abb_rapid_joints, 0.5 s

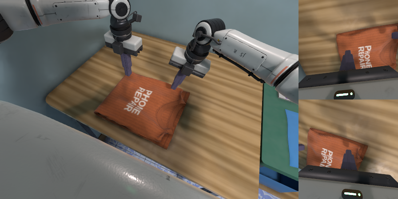R joints 81 -3 -88 52 -91 75 -131, 543 94 867, 1 24 -97, 10 -97 -23, 0. L joints 91 50 -97 88 91 -83 35, 512 298 893, 0 0 -100, -5 -100 0, 0. Torso joints 362. Base. Head 24 54. Camera 136 30 1321, 53 24 -81, 41 -91 0
T_ROB_R: MoveAbsJ [81.1,-3.4,-87.9,52.0,-91.1,75.1,-131.2], vmax, fine, tool0;
T_ROB_R: g_MoveTo 0.0;
T_ROB_L: MoveAbsJ [90.9,49.9,-97.4,87.9,90.9,-83.4,35.1], vmax, fine, tool0;
T_ROB_L: g_MoveTo 0.0;
Set_torso [361.7];
Set_base [0.0,0.0,0.0];
Set_head [24.1,54.4];

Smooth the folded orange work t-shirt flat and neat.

T_ROB_R: MoveAbsJ [79.9,-2.7,-87.8,52.9,-91.4,73.3,-130.7], vmax, fine, tool0;
T_ROB_L: MoveAbsJ [89.6,45.5,-99.6,77.2,91.7,-80.1,28.7], vmax, fine, tool0;
Set_torso [359.1];
